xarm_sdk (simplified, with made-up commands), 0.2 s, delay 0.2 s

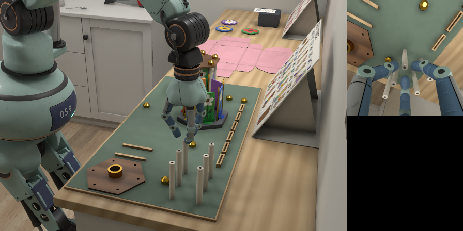R 521 -179 126, 1 0 -100, 100 -1 1, 26, tips 0 -21 147, 18 10 147, -18 11 147. Base. Camera 767 -1017 634, -28 84 -46, 95 32 0
arm.set_servo_cartesian([521.3, -179.3, 126.4, 179.7, 0.1, 89.2])
arm.set_gripper_position(154)
arm.move_thumb(0.0, -21.0, 146.8)
arm.move_index(17.7, 10.3, 146.6)
arm.move_middle(-18.2, 10.6, 146.9)
base.move(0.0, 0.0, 0.0)

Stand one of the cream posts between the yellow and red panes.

arm.set_servo_cartesian([520.7, -179.3, 69.8, 179.7, 0.1, 89.2])
arm.set_gripper_position(152)
arm.move_thumb(0.0, -20.6, 146.8)
arm.move_index(17.9, 10.3, 146.6)
arm.move_middle(-18.2, 10.7, 146.8)
base.move(-0.1, 0.2, 0.0)
